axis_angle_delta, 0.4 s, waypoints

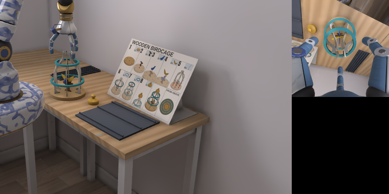R 447 226 1013, 0 1 -100, 9 100 1, 122, tips 0 -69 147, 60 34 147, -60 34 147. Base. Camera -302 -1245 1478, 60 70 -38, 78 -63 6

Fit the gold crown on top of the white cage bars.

position: 0.0 0.0 2.6; rotation: -0.75 0.67 -0.01 0.6; gripper: 12.3; thumb: 0.0 -0.1 0.0; index: 0.1 -0.1 0.0; middle: 0.0 0.0 0.0
base: 0.0 0.0 0.0
